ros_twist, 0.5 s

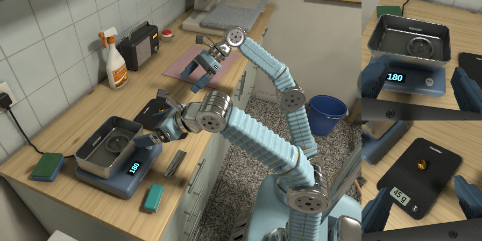R 566 -71 1046, 53 51 -67, 69 -72 0, 94. L 558 247 1082, 82 -1 -57, -1 -100 0, 94. Camera 263 677 1576, 31 -68 -67, -91 -41 -1

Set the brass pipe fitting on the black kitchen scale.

finished: true
